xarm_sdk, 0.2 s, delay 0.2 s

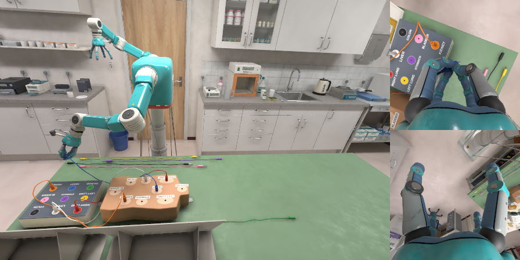R 398 -125 1448, -1 0 -100, 0 100 0, 126, tips 0 -73 123, 72 0 123, 0 72 123, -72 0 123. L 423 528 1038, 48 23 -85, 83 -45 34, 1, tips 0 0 120, 12 0 122, 0 -15 122, -6 0 122. Base. Camera -155 1350 1625, -10 -88 -47, -99 9 5
right.set_servo_cartesian([398.4, -125.1, 1447.9, -180.0, -0.4, -179.8])
right.set_gripper_position(850)
right.move_thumb(0.0, -72.6, 123.2)
right.move_index(72.4, 0.0, 123.3)
right.move_middle(0.0, 72.4, 123.3)
right.move_ring(-72.4, 0.0, 123.3)
left.set_servo_cartesian([423.1, 528.4, 1037.8, 158.1, -23.9, 70.8])
left.set_gripper_position(10)
left.move_thumb(0.0, 0.0, 120.2)
left.move_index(12.0, 0.0, 121.5)
left.move_middle(0.0, -14.9, 121.8)
left.move_ring(-6.4, 0.0, 122.5)
base.move(0.0, 0.0, 0.0)

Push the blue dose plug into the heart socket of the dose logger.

right.set_servo_cartesian([398.4, -125.0, 1448.0, -180.0, -0.4, -179.8])
right.move_thumb(0.0, -72.5, 123.2)
right.move_middle(0.0, 72.3, 123.3)
left.set_servo_cartesian([388.1, 600.2, 1052.2, 188.1, -34.5, 52.8])
left.set_gripper_position(0)
left.move_thumb(0.0, -20.1, 103.2)
left.move_index(-19.1, 0.0, 95.5)
left.move_middle(0.0, 18.2, 95.8)
left.move_ring(26.8, 0.0, 91.3)
base.move(0.1, 0.0, 0.0)
